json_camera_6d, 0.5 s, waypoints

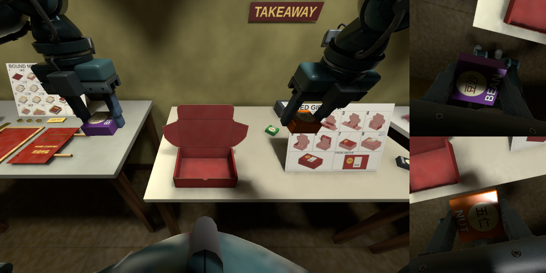R 214 -38 337, 0 58 82, 100 -1 1, 57. L -220 -33 329, 1 77 64, 100 -1 -1, 57. Base. Head 0 42. Camera 578, 0 -74 -67
{"right": {"position": [0.214, -0.038, 0.337], "rotation": [-0.009, -0.816, 0.578, 1.000, -0.005, 0.008], "gripper": 0.057}, "left": {"position": [-0.220, -0.033, 0.329], "rotation": [-0.005, -0.643, 0.766, 1.000, -0.014, -0.005], "gripper": 0.057}, "base": [0.000, 0.000, 0.000], "head": [0.001, 0.732]}

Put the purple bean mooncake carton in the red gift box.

{"right": {"position": [0.214, -0.038, 0.337], "rotation": [-0.009, -0.816, 0.578, 1.000, -0.006, 0.008], "gripper": 0.055}, "left": {"position": [-0.220, -0.033, 0.329], "rotation": [-0.005, -0.642, 0.766, 1.000, -0.014, -0.006], "gripper": 0.055}, "base": [-0.002, -0.007, 0.000], "head": [0.001, 0.732]}
